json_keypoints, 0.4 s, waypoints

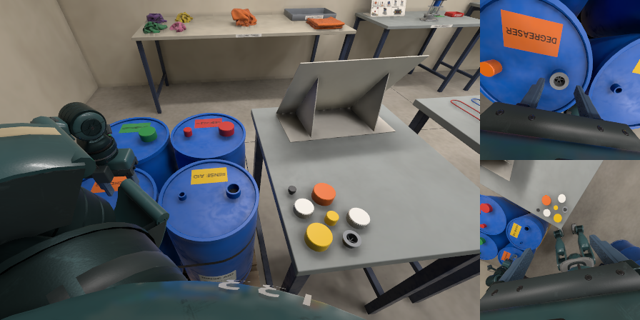R 414 46 478, 0 0 -100, 0 -100 0, 110. L 166 508 55, 0 0 -100, 70 -71 0, 58. Base. Head 40 44. Camera 92 53 499, 55 46 -69, 64 -77 0
{"right": {"points": [413.8, 46.0, 597.8, 413.7, 111.1, 477.8, 413.7, -18.9, 477.7]}, "left": {"points": [166.9, 508.5, 175.4, 193.7, 480.2, 55.4, 139.1, 535.8, 55.4]}, "base": [0.0, 0.0, 0.000], "head": [0.698, 0.767]}

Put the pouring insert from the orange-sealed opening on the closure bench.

{"right": {"points": [413.8, 45.8, 597.8, 413.8, 110.9, 477.8, 413.8, -19.1, 477.7]}, "left": {"points": [166.8, 509.6, 169.0, 193.6, 481.8, 48.8, 138.8, 537.3, 49.1]}, "base": [0.0, -0.1, 0.000]}
